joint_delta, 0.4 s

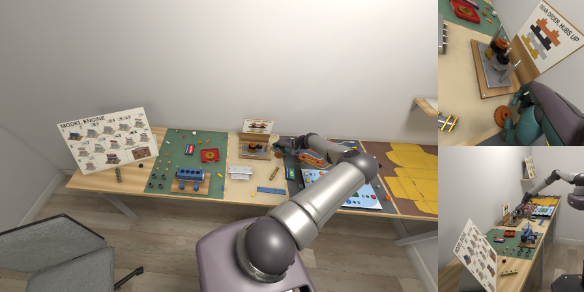R joints 70 86 43 58 -7 39 -86, 536 -383 27, 2 1 -100, 90 44 2, 14, tips 17 26 107, 18 68 108, 7 43 74, -10 40 66, -21 39 60. Torso joints 859. Base. Camera 16 131 879, 61 -16 -78, -25 -97 0

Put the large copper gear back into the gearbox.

R496528499479498496486501i500500500m500500500r500500500l500500500 B500500500
